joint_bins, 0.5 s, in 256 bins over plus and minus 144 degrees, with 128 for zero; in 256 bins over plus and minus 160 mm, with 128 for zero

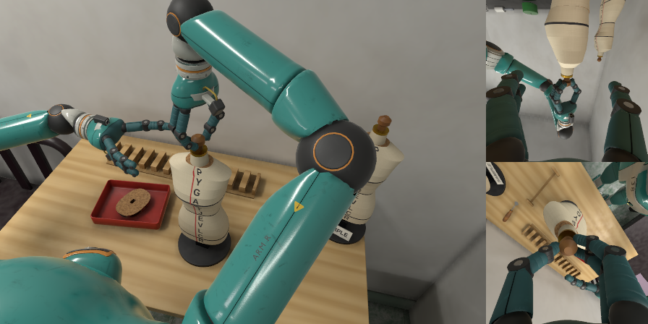R joints 139 56 -87 89 130 -100 -82, 406 -91 400, 0 0 -100, -83 56 0, 18, tips 0 -18 145, 12 17 146, -12 17 147. L joints 64 70 -43 115 -16 37 14, 409 29 337, -5 -100 0, 100 -5 1, 126, tips 0 75 146, 12 -74 147, -12 -74 146. Torso joints 471. Base. Camera -56 -313 834, 69 19 -70, 31 -95 5

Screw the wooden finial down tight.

136 128 117 128 133 133 176 6 128 128 128 128 128 128 128 128 128 128 128 128 128 128 128 128 254 128 128 128 128 128 128 128 128 128 127 128 128 128
